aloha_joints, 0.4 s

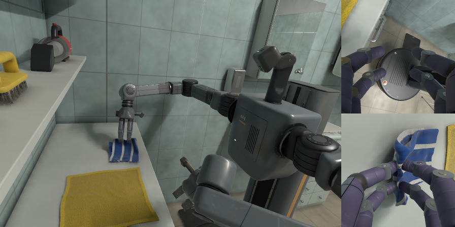R joints 95 82 -99 94 -68 77 110, 581 -361 918, 8 38 -92, 19 90 39, 0, tips 21 -6 176, 22 13 176, -22 9 176, -22 -9 176. L joints 77 82 -84 127 -59 66 -117, 396 92 955, -14 -63 -76, -86 -30 40, 45, tips 22 32 176, 22 -33 176, -22 -32 176, -22 32 176. Torso joints 554. Camera 690 588 1445, -32 -88 -35, -95 30 11
[1.350, 1.426, -1.462, 2.220, -1.031, 1.157, -2.047, 0.30, 0.022, 0.032, 0.176, 0.022, -0.033, 0.176, -0.022, -0.032, 0.176, -0.022, 0.032, 0.176, 1.654, 1.429, -1.722, 1.633, -1.186, 1.351, 1.924, 0.00, 0.021, -0.006, 0.176, 0.022, 0.013, 0.176, -0.022, 0.009, 0.176, -0.022, -0.009, 0.176, 0.554]

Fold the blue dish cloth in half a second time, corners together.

[1.350, 1.426, -1.462, 2.220, -1.031, 1.158, -2.046, 0.30, 0.022, 0.032, 0.176, 0.022, -0.033, 0.176, -0.022, -0.032, 0.176, -0.022, 0.032, 0.176, 1.537, 1.528, -1.751, 1.545, -0.906, 1.259, 1.622, 0.00, 0.022, 0.020, 0.161, 0.022, -0.024, 0.155, -0.022, -0.027, 0.154, -0.022, 0.027, 0.154, 0.554]
